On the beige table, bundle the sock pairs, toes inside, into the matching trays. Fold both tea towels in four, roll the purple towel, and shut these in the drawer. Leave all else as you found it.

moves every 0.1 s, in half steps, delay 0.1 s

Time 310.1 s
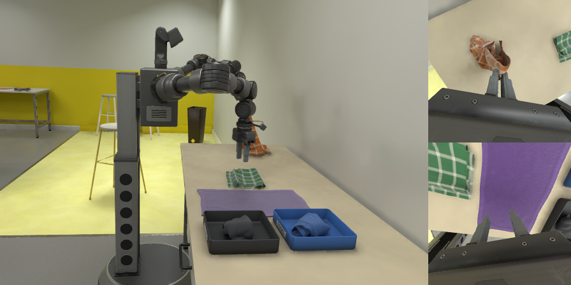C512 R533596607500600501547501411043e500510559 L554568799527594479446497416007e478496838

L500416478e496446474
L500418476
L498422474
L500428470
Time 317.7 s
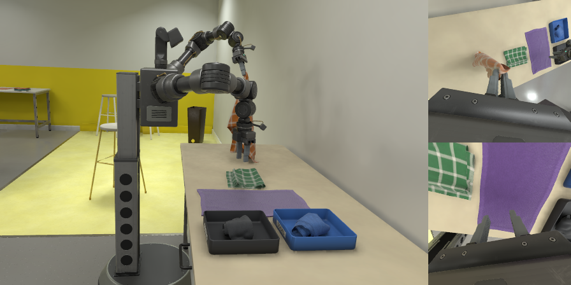C512 R533596607501600501547500412043e500510559 L543511752526591467459479411007e476464814

R511478565525480488500 L498496496500522500500
R510476569527478486497 L498496496500522500500
R511476567527478486500 L500494498500522500500
R511478567527478486500 L500496496500522500500
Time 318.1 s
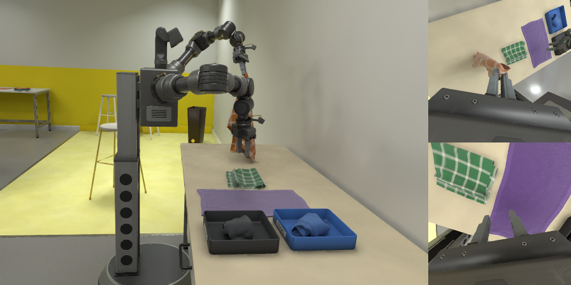C512 R535592619507598517559510420040e498511558 L543511751521591463447479418007e477463813

R511476567527478486500 L498496496500522500500
R511476567527478486500 L498496496500522500500
R511474567527478486500 L498496498500522500500
R509474569525478486497e502504502 L500496498500522500500
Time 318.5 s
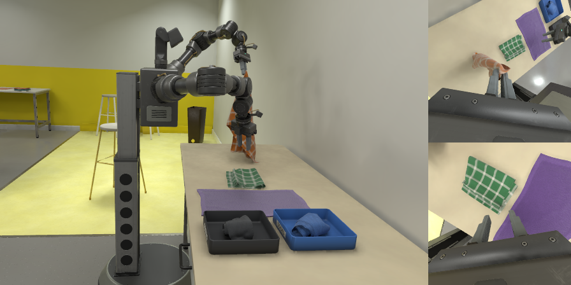C512 R537588633512593536571517432040e496513556 L543510750515591461435479427007e478463812

R509474567525478486500e500502498 L500496498500522500500
R509474567527478486500 L500496496500522500500
R509474565527478488500 L498496496500522500500
R507474565527478488500 L498496496500522500500
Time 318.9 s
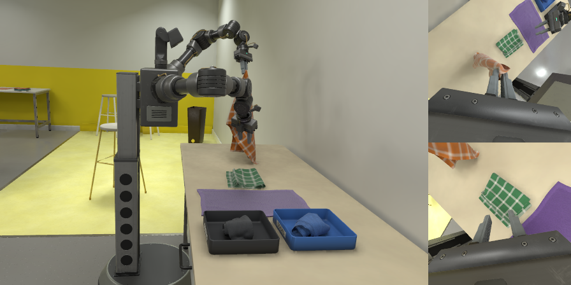C512 R539583646514584553582520447037e497514557 L543509750509591459425479437007e479462809

R507474567527478486500 L498496498500522500500
R509474567527480486500 L500496498500522500500
R509474567527480486497 L498496498500522500500
R507472565527478486500 L498496498500522500500
